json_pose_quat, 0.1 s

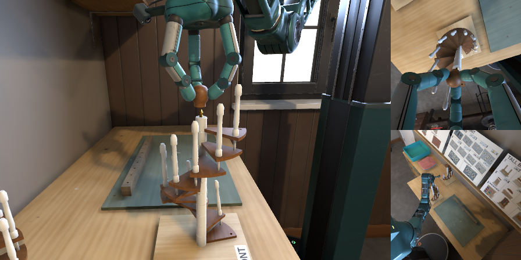R 454 435 297, -3 8 -100, -79 -61 -2, 20, tips 0 -21 151, 14 8 150, -15 9 151. Base. Camera 473 779 337, -3 -96 -28, -100 3 -1
{"arm": {"position": [0.454, 0.435, 0.297], "rotation": [0.028, -0.897, 0.440, 0.032], "gripper": 0.020, "thumb": [0.000, -0.021, 0.151], "index": [0.014, 0.008, 0.150], "middle": [-0.015, 0.009, 0.151]}, "base": [0.000, 0.000, 0.000]}

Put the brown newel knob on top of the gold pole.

{"arm": {"position": [0.452, 0.433, 0.296], "rotation": [0.041, -0.897, 0.439, 0.036], "gripper": 0.005, "thumb": [0.000, 0.001, 0.139], "index": [-0.009, -0.008, 0.133], "middle": [0.009, -0.010, 0.133]}}
